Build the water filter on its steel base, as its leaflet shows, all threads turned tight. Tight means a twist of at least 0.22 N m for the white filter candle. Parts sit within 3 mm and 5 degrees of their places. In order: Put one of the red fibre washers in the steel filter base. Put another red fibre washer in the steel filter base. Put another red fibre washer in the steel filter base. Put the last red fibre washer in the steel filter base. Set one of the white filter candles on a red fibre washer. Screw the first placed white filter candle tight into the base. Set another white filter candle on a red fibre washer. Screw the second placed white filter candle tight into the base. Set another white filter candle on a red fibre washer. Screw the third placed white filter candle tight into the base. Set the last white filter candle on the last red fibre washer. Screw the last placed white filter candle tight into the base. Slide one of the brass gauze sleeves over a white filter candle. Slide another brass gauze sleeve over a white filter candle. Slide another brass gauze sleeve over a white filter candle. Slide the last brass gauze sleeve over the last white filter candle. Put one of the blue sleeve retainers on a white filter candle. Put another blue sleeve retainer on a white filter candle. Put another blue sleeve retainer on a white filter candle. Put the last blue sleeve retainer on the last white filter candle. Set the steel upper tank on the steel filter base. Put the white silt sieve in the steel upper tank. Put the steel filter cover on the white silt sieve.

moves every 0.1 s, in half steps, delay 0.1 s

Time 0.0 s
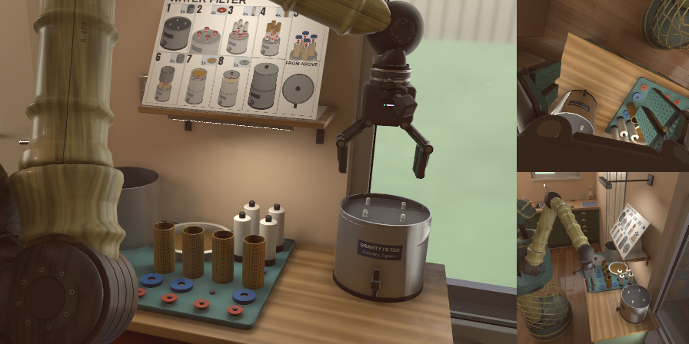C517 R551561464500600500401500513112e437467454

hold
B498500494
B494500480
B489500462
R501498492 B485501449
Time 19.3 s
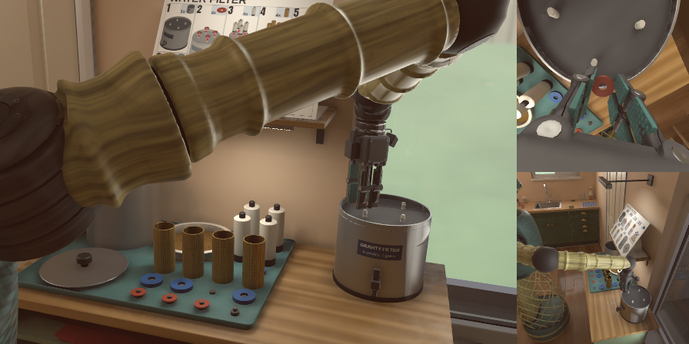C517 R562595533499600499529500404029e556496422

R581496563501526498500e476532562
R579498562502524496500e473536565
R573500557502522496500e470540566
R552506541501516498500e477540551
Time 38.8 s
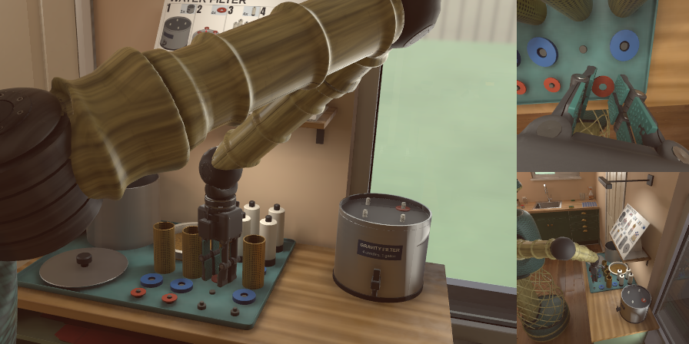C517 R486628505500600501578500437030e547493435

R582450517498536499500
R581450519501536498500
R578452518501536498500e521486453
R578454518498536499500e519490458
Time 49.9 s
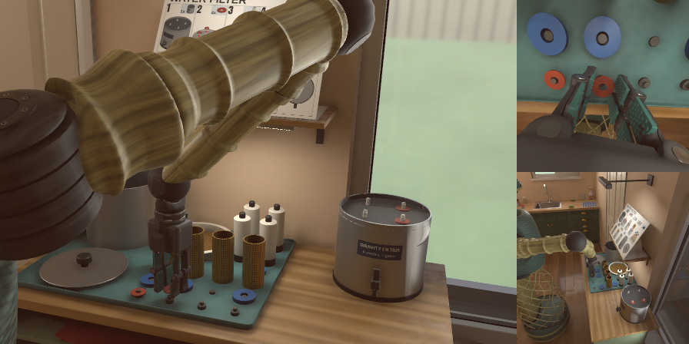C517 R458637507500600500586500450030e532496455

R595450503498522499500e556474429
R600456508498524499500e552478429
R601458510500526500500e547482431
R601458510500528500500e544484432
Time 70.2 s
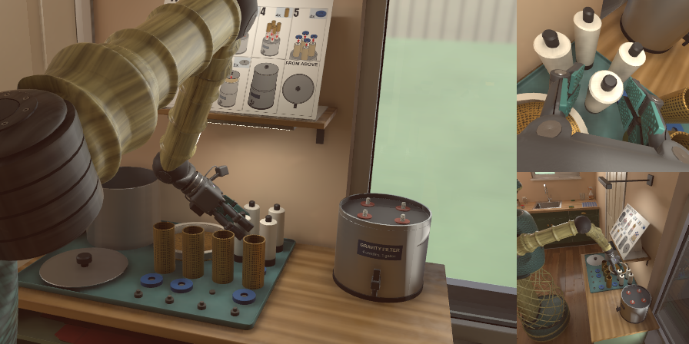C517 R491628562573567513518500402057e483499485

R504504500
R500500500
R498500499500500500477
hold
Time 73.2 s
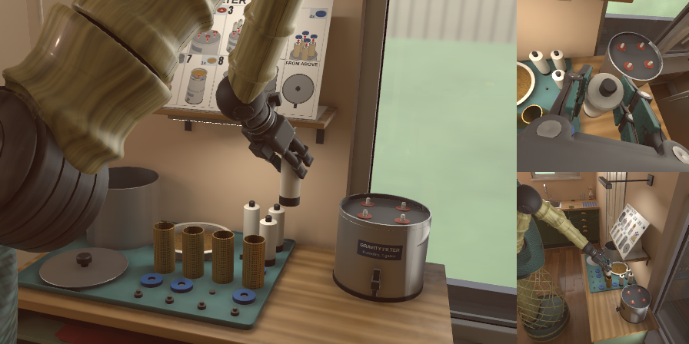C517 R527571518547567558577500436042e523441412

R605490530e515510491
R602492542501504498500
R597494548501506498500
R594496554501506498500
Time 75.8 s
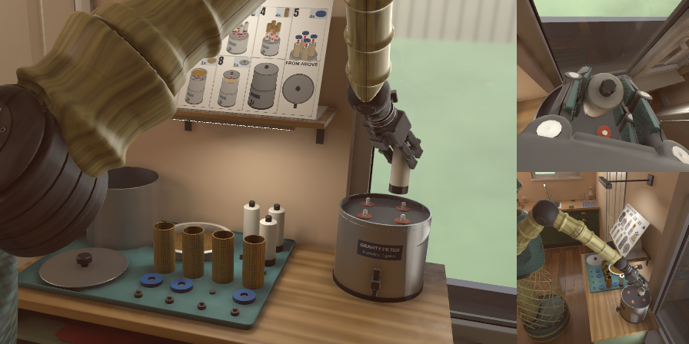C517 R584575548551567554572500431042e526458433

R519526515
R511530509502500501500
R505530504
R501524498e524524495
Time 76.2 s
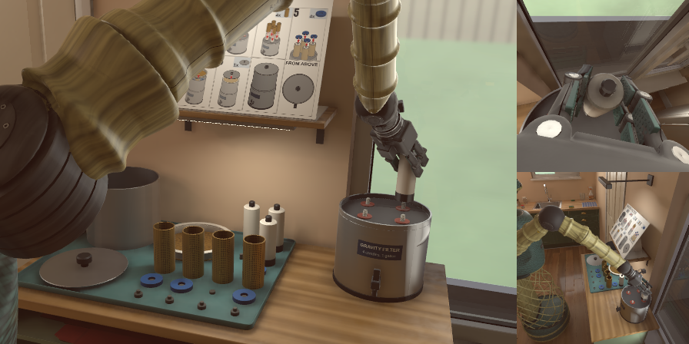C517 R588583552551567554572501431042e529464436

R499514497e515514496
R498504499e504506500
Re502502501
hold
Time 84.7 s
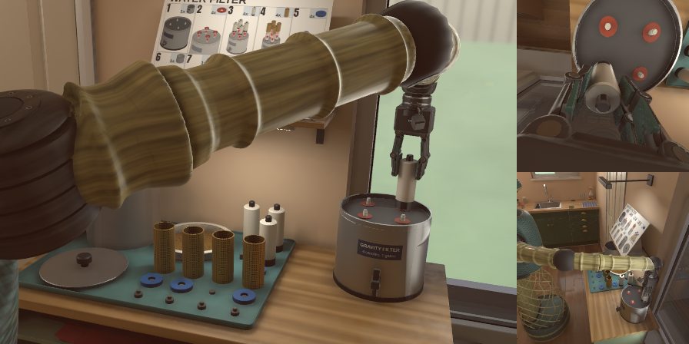C517 R587584551501600500420501560041e549506438

R496496500500602500500e493488506
R495496502500602500500
R495496502500602500500e492490507
R493496501500600500500
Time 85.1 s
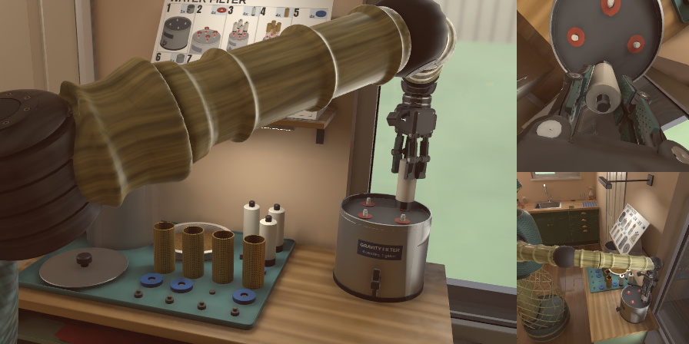C517 R587584551501600500495500600041e548504440

R493496501500602500500
R495496502500602500500e490488508
R495496502500602500500
R495496502500600500500e490488507
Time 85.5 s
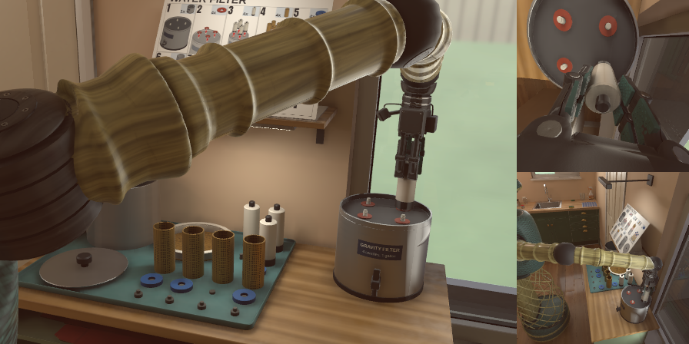C517 R587584551501600500559500581041e545500441

R495496502500600500500
R495496502500600500500
R494496504500584500500e490492507
R494496504500560500500
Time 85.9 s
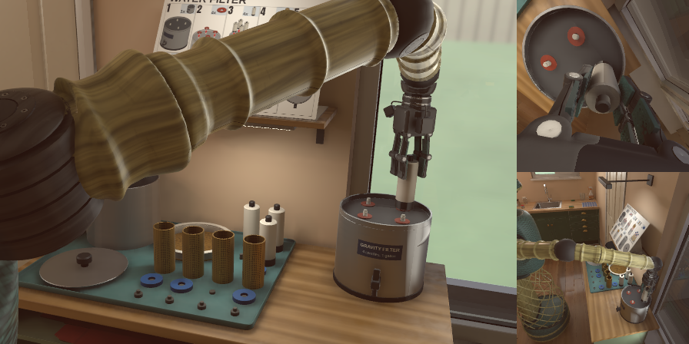C517 R587584551501600499598499522041e543498443

R495496502502534501500
hold
hold
R497498501500500500500
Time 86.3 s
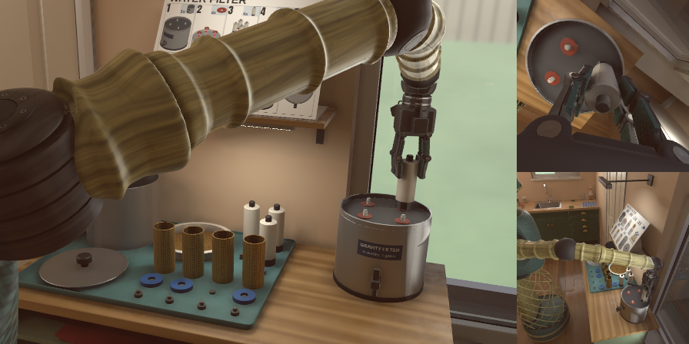C517 R587584551500600500600500506041e543497443

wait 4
R498498499500500500500
hold
hold
hold
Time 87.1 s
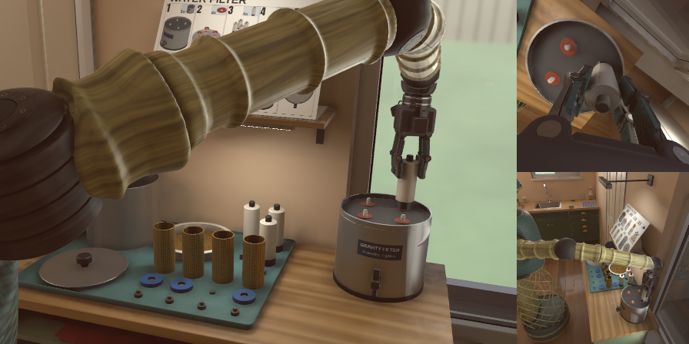C517 R587584551500600499600500506041e543497443

R498498499500500500511
hold
hold
hold
R497498501500486500500
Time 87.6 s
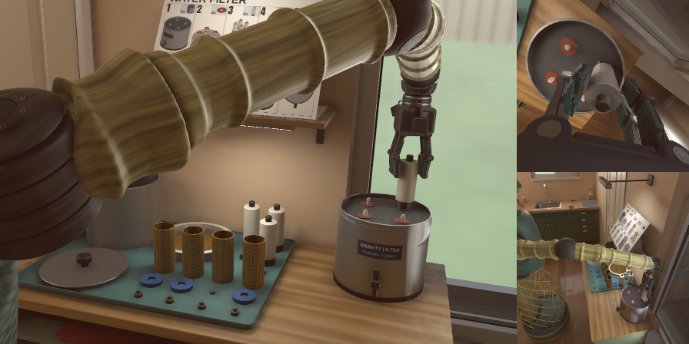C517 R587584551500600499600500506052e543497443

R497498503500454500500
R495498502500426500500
R497498501500408500500e511514490
R498498499500400500500
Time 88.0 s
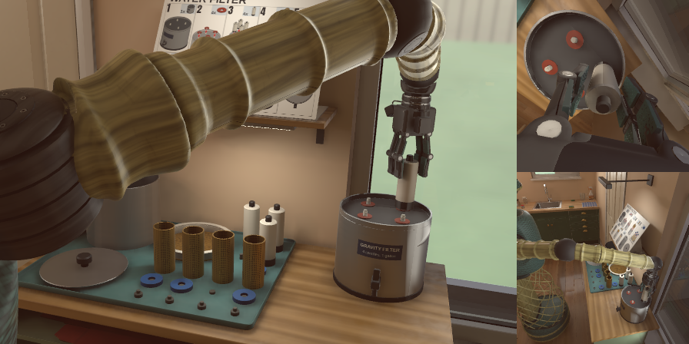C517 R587584551501600499589500545052e544499442

R501500498500398500500
R498500499500398500500e512516492
R497498501500396500500
R498498499500396500500
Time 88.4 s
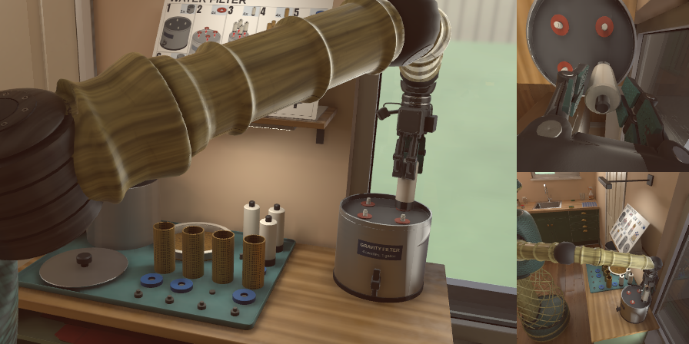C517 R587584551501600500531500595052e547502440

R498498499500398500500e510514493
R498500499500398500500
R500500500500398500500
R500498500500398500500e509514495
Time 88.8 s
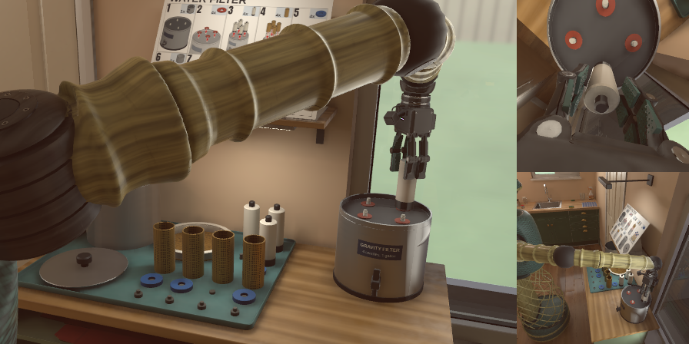C517 R587584551501600500454500589052e548504439

R498498499500396500500
R498498499500396500500
R498500499500398500500e506512496
R498500499500398500500
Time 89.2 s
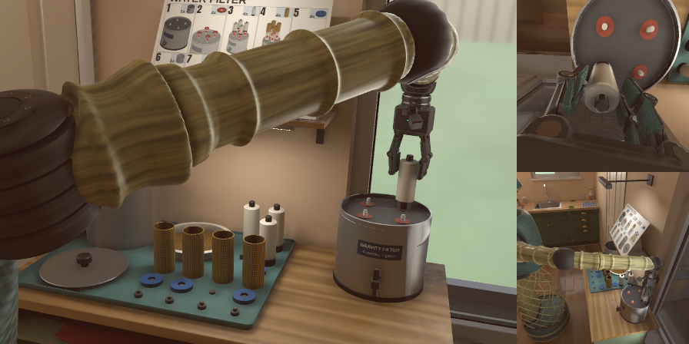C517 R587584551501600500405501530052e550507438

R498500499500398500500e507514494
R498498499500396500500
R497498501500396500500e506516496
R497498501500396500500
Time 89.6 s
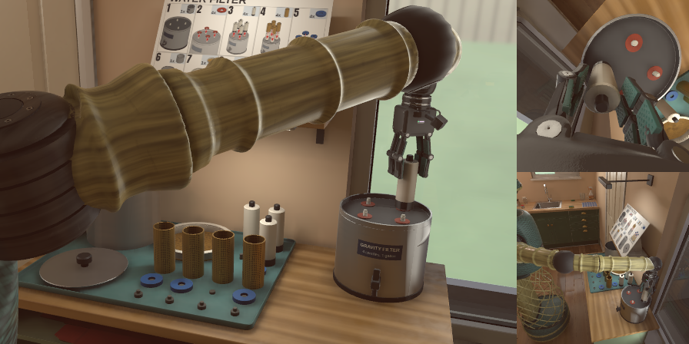C517 R587584551501600500417501445052e551510437

R498500499500398500500
R500498500501398498500
R500498500500396500500e503512497
R498498499500398500500
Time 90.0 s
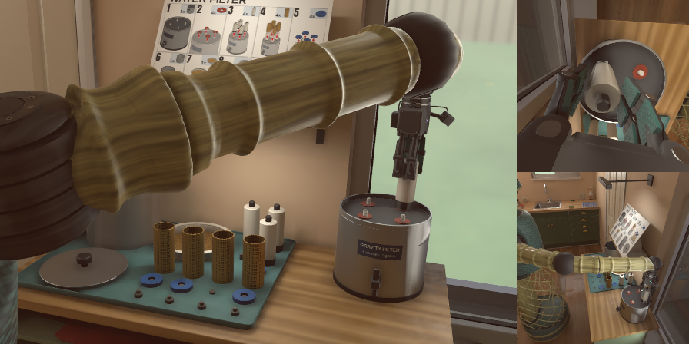C517 R587584551501600500471501404052e552512437

R498500499500400500500
R498498499500400500500e503510497
R497498501500402500500
R498500499500402500500
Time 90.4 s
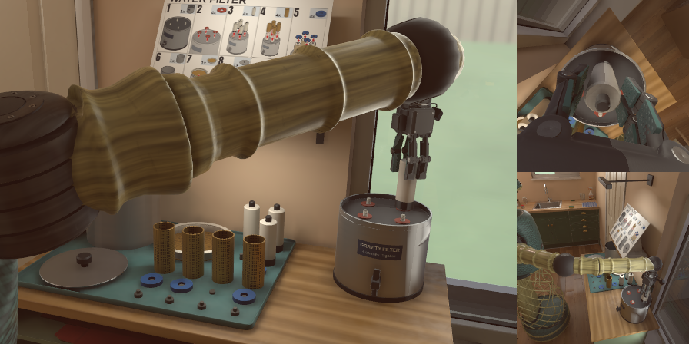C517 R587584551500600500554500416052e553514436

R497498501500420500500e503510499
R498498499500448500487
R498500499500474500500
hold
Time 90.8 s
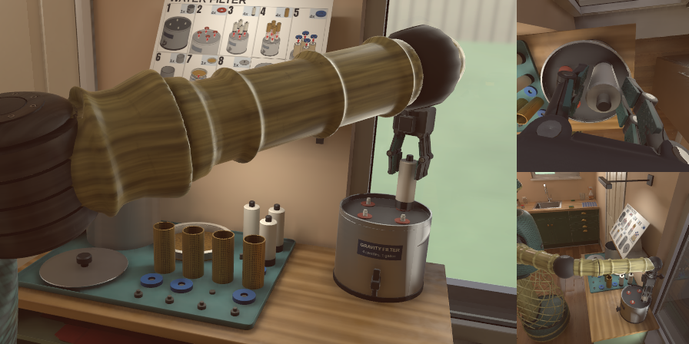C517 R587584551500600500584500446041e553515436

R497498501500498500500
hold
R497498501500500500497
hold
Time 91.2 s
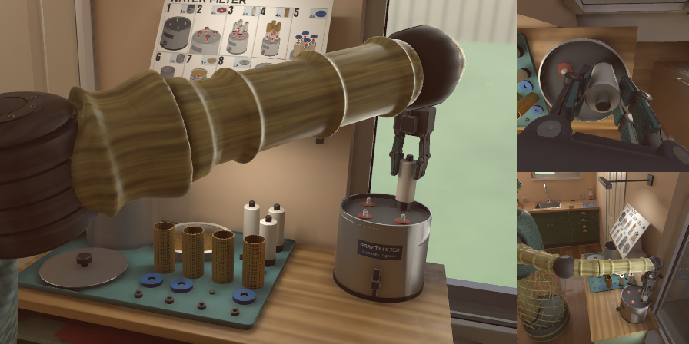C517 R587584551500600500585500447041e553515436

hold
R497498501500528500500
R497500501500558500500
R497500501500580500500e489468506
R497500501500594500500e483456508
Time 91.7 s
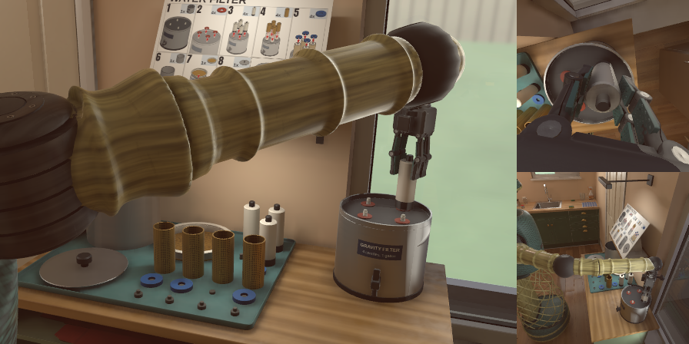C517 R587584551500600500551500414041e552512437

R497498501501600498500
R497498501498602499500
R497498501498602499500e493492506
R497498501500600500500
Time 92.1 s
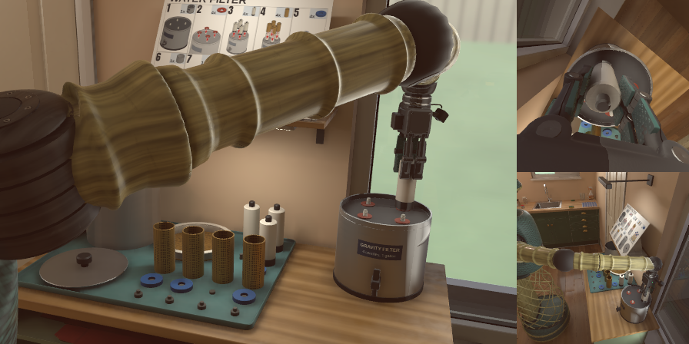C517 R587584551501600500485500401041e550507438

R498498499500600500500
R498498499500602500500
R498498499500602500500e493486506
R497498501498602499500
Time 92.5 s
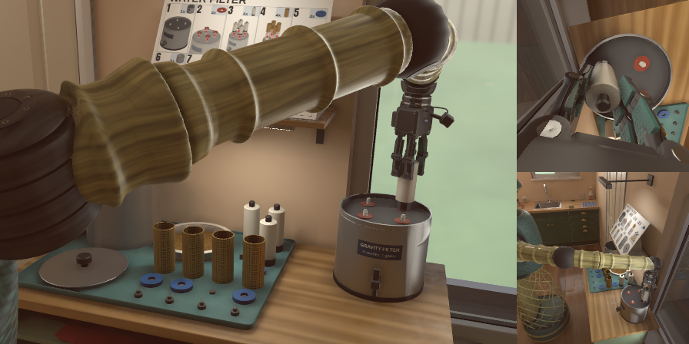C517 R587584551501600501420501439041e548504439

R496498500498602499500e490490507
R496498500500602500500
R496498498500602500500
R496498498500600500500e492488507
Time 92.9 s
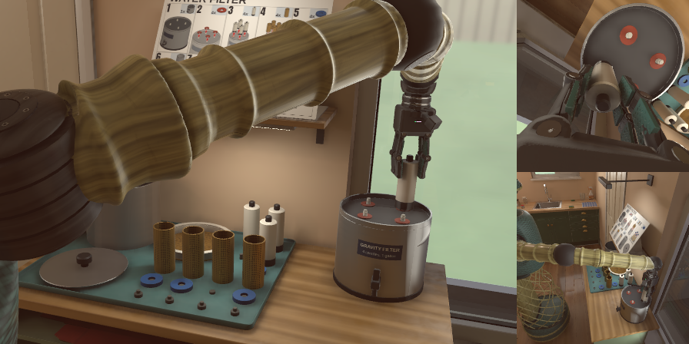C517 R587584551501600500403501523041e546501441

R496498500500600500500
R496498500500602500500
R494498499500602500500e490488508
R494498499500604500500
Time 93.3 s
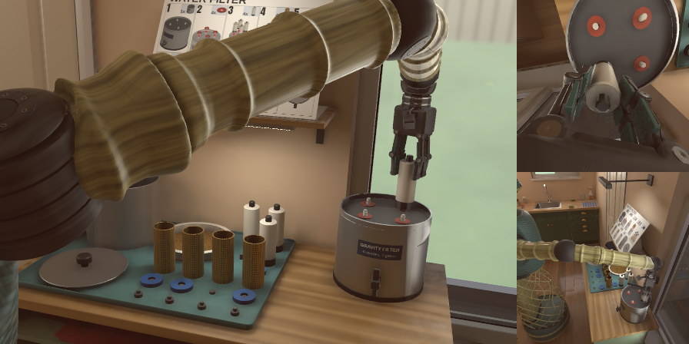C517 R587584551501600500439501579041e544498442

R494498499500606500500
R494498499499606502500e486488511
R493498501499606502500
R493498501500606500500
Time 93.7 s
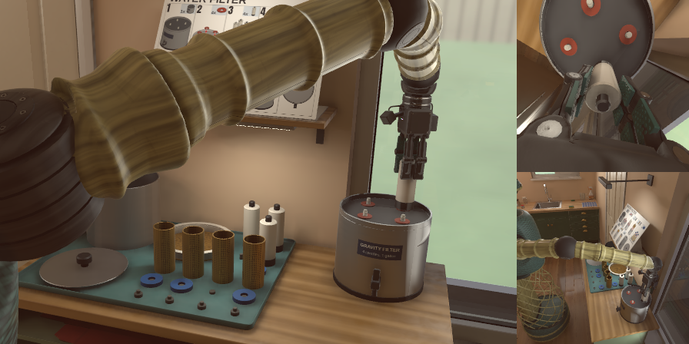C517 R587584551501600500515500599041e541495445

R493498501500606500500e485486513
R493498501500606500500
R495498502500606500500
R494498504500606500500e481490513
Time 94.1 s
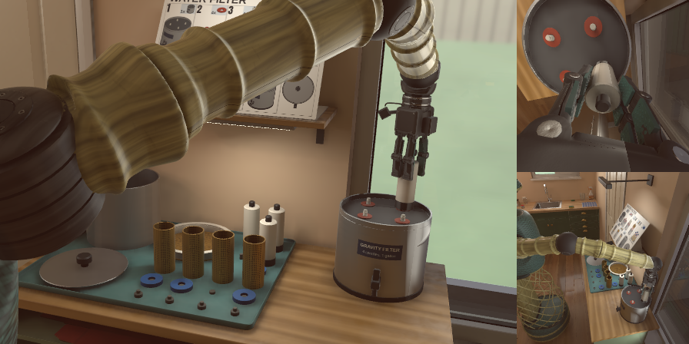C517 R587584551501600500583500556041e537492448

R494498504500598500500
R494498504502576501500
R495498502502548501500
R495498502500522500500
